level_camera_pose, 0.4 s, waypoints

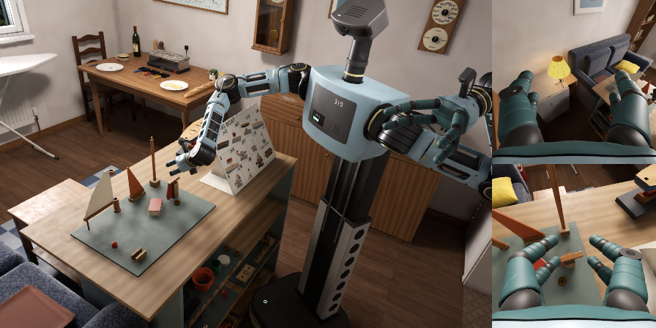R -212 766 1145, -53 65 55, 72 0 69, 43, tips 19 -30 131, 19 29 131, -19 29 131, -19 -30 131. L 349 279 590, -87 33 -38, -41 -2 91, 112, tips 19 66 131, 19 -66 131, -19 -66 131, -19 66 131. Base. Camera 924, 5 54 84, 100 -8 0
R447692536447565555572500569043t500500500i500500500m500500500r500500500 L587570397413533462459498591112t500500500i500500500m500500500r500500500 B500500500

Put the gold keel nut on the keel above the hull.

R455713516446564555571500570043 L587570397413533462459497591112
